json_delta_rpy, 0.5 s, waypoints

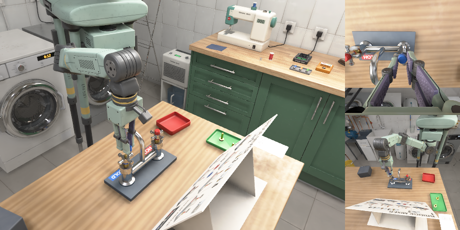R 755 -232 170, 1 0 -100, 30 -96 1, 18. Base. Camera 1291 -498 681, -65 52 -56, 59 80 6

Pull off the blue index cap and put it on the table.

{"arm": {"position": {"x": 59.2, "y": 47.1, "z": -61.9}, "rotation": {"roll": -0.3, "pitch": 0.1, "yaw": 0.1}, "grip": 0.13}, "base": {"forward": -0.1, "left": -0.1, "turn_left": 0.0}}
